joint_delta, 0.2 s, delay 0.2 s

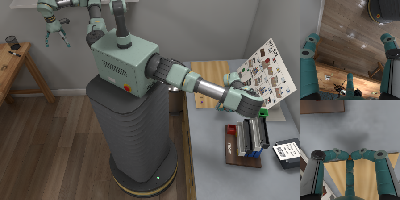R joints 36 90 -66 125 -131 77 113, 280 -447 49, 0 0 -100, 10 99 0, 7, tips 0 -12 132, 10 5 132, -10 6 132. L joints 100 41 72 115 -61 -119 -28, 49 607 280, 0 0 -100, 0 -100 0, 142, tips 0 82 147, 71 -41 147, -71 -41 147. Torso joints 420. Base. Camera -608 -653 1170, 49 42 -77, 58 -81 -7

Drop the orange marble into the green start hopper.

R577569610552591659400493t500503498i496498498m504498497
